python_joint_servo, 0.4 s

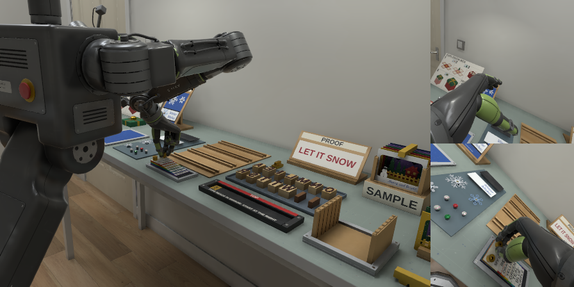R joints 98 16 -121 128 -135 84 -52, 371 -41 866, 0 -1 -100, 100 -10 0, 7, tips 15 35 124, 24 58 126, 6 56 125, -10 40 63, -21 39 57. L joints 42 29 -8 135 34 -88 79, 495 152 1175, 51 -69 -51, -86 -43 -26, 96, tips 15 12 123, 21 -106 124, 4 -106 125, -13 -107 122, -28 -104 102. Torso joints 412. Base. Camera -461 -714 1229, 83 48 -30, 51 -86 4
right.servo_j([1.703, 0.279, -2.119, 2.236, -2.354, 1.465, -0.904])
right.gripper.move(0.007)
right.move_thumb(0.015, 0.035, 0.124)
right.move_index(0.024, 0.058, 0.126)
right.move_middle(0.006, 0.056, 0.125)
right.move_ring(-0.010, 0.040, 0.063)
right.move_little(-0.021, 0.039, 0.057)
left.servo_j([0.731, 0.502, -0.143, 2.350, 0.598, -1.533, 1.377])
left.gripper.move(0.096)
left.move_thumb(0.015, 0.012, 0.123)
left.move_index(0.021, -0.106, 0.124)
left.move_middle(0.004, -0.106, 0.125)
left.move_ring(-0.013, -0.107, 0.122)
left.move_little(-0.028, -0.104, 0.102)
torso.move(0.412)
base.move(0.000, 0.000, 0.000)

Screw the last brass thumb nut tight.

right.servo_j([1.597, 0.148, -1.982, 2.059, -2.075, 1.766, -0.528])
right.gripper.move(0.000)
right.move_thumb(0.016, 0.047, 0.120)
right.move_index(0.022, 0.049, 0.124)
right.move_middle(0.006, 0.053, 0.123)
right.move_ring(-0.010, 0.040, 0.060)
right.move_little(-0.020, 0.040, 0.054)
